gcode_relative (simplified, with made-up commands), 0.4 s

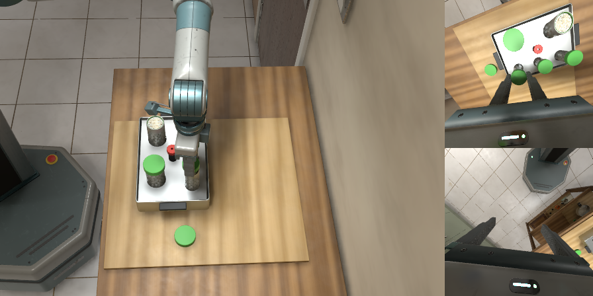R 441 -280 321, 0 0 -100, 0 100 0, 128. L 637 337 170, 1 1 -100, -64 77 0, 42. Base. Camera 1124 -74 1252, -37 39 -85, 68 73 4

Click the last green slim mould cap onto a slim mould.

T2 G91 G1 X2.2 Y1.5 Z-10.9 A0.0 B0.0 C0.0 S31.8
